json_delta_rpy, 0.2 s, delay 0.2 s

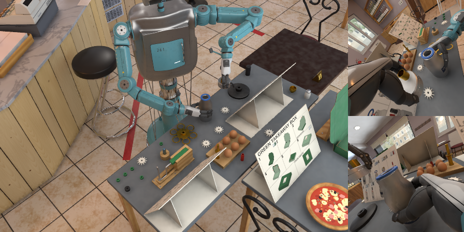R 433 134 86, -40 85 -34, 90 43 1, 72, tips 15 4 125, 21 91 126, 4 91 125. L 390 260 216, 0 0 -100, -97 25 0, 63, tips 15 -8 125, 21 -87 126, 4 -86 125. Base. Camera 1722 -273 1486, -67 11 -73, 24 97 -7

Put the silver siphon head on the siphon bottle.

{"right": {"grip": 0.60}, "left": {"position": {"x": 14.5, "y": -43.9, "z": 8.6}, "rotation": {"roll": 0.0, "pitch": 0.0, "yaw": 9.8}, "grip": 0.50}}
